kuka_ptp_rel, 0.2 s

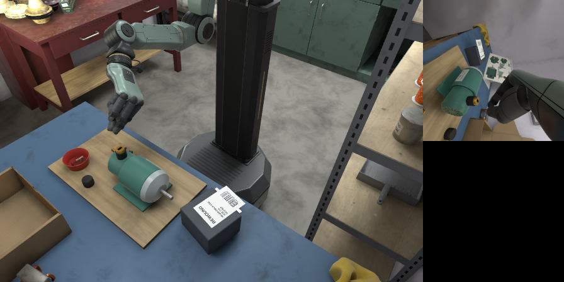R joints -2 8 104 41 -67 -97, 662 145 195, 69 3 -72, 8 99 13, 0, tips 18 45 148, 23 59 149, 8 53 76, -13 51 68. Torso joints 789. Base. Camera 976 764 771, -54 -47 -70, -66 75 0

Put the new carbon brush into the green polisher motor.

PTP_REL {A1 -1.97, A2 0.83, A3 -1.79, A4 -1.04, A5 1.94, A6 0.84}
SET_middle({middle_x 0.0, middle_y -0.1, middle_z 1.9})
SET_ring({ring_x 0.0, ring_y -0.6, ring_z 1.4})
